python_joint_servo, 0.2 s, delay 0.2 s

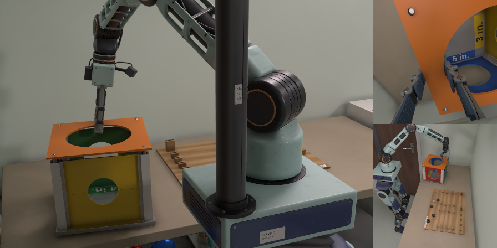R joints -35 47 -25 76 31 60 102, 592 251 220, 1 16 -99, -99 17 2, 42. Torso joints 437. Base. Camera -786 460 696, 89 -31 -33, -34 -94 -2
arm.servo_j([-0.611, 0.819, -0.429, 1.323, 0.536, 1.050, 1.783])
arm.gripper.move(0.042)
torso.move(0.437)
base.move(0.000, 0.000, 0.000)

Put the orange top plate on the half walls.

arm.servo_j([-0.607, 0.824, -0.426, 1.323, 0.539, 1.047, 1.780])
arm.gripper.move(0.032)
